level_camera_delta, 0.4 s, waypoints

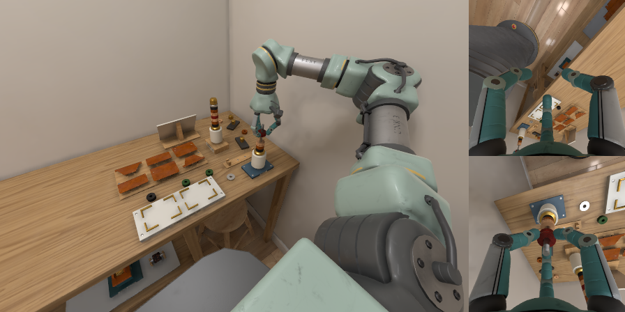R 101 363 540, 3 100 0, -98 3 20, 25, tips 0 -21 146, 18 10 146, -18 10 146. L -378 254 -63, 0 100 0, -99 0 -15, 55, tips 0 36 146, 31 -18 146, -31 -17 146. Base. Head -39 42. Camera 556, 0 67 74, 100 0 0

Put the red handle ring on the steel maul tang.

R500532499500500500485t500512494i486490493m516490492 L500500500500500500499t500500500i500500500m500500500 B500500500
